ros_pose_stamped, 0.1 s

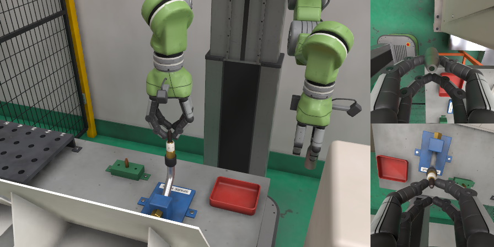R 534 -45 192, 0 -1 -100, 22 -97 1, 8, tips 18 -12 147, 18 12 147, -18 7 146, -18 -7 146. L 429 246 127, 0 0 -100, 100 0 0, 19, tips 18 16 145, 18 -19 145, -18 -4 145, -18 5 145. Base. Camera 1146 204 627, -80 -28 -54, -33 95 -1
right_pose: {position: {x: 0.5337, y: -0.0446, z: 0.1916}, orientation: {x: 0.994, y: 0.113, z: 0.000, w: 0.003}}
right_gripper: {position: 0.0080}
right_thumb: {thumb_x: 0.0184, thumb_y: -0.0124, thumb_z: 0.1468}
right_index: {index_x: 0.0184, index_y: 0.0116, index_z: 0.1472}
right_middle: {middle_x: -0.0184, middle_y: 0.0069, middle_z: 0.1457}
right_ring: {ring_x: -0.0184, ring_y: -0.0072, ring_z: 0.1456}
left_pose: {position: {x: 0.4287, y: 0.2463, z: 0.1267}, orientation: {x: 0.706, y: 0.709, z: 0.000, w: 0.000}}
left_gripper: {position: 0.0187}
left_thumb: {thumb_x: 0.0185, thumb_y: 0.0161, thumb_z: 0.1454}
left_index: {index_x: 0.0184, index_y: -0.0187, index_z: 0.1451}
left_middle: {middle_x: -0.0184, middle_y: -0.0042, middle_z: 0.1450}
left_ring: {ring_x: -0.0184, ring_y: 0.0046, ring_z: 0.1448}
base: {forward: 0.0000, left: 0.0000, turn_left: 0.000}

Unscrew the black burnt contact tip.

right_pose: {position: {x: 0.5338, y: -0.0369, z: 0.1914}, orientation: {x: 0.996, y: -0.086, z: 0.001, w: 0.002}}
right_gripper: {position: 0.0130}
right_thumb: {thumb_x: 0.0184, thumb_y: -0.0159, thumb_z: 0.1462}
right_index: {index_x: 0.0184, index_y: 0.0152, index_z: 0.1467}
right_middle: {middle_x: -0.0184, middle_y: 0.0114, middle_z: 0.1452}
right_ring: {ring_x: -0.0184, ring_y: -0.0112, ring_z: 0.1451}
left_pose: {position: {x: 0.4288, y: 0.2465, z: 0.1270}, orientation: {x: 0.706, y: 0.709, z: 0.000, w: 0.000}}
left_gripper: {position: 0.0040}
left_thumb: {thumb_x: 0.0185, thumb_y: -0.0171, thumb_z: 0.1263}
left_index: {index_x: 0.0174, index_y: 0.0291, index_z: 0.1093}
left_middle: {middle_x: -0.0184, middle_y: 0.0390, middle_z: 0.1064}
left_ring: {ring_x: -0.0184, ring_y: -0.0385, ring_z: 0.1063}
base: {forward: 0.0001, left: 0.0002, turn_left: 0.000}
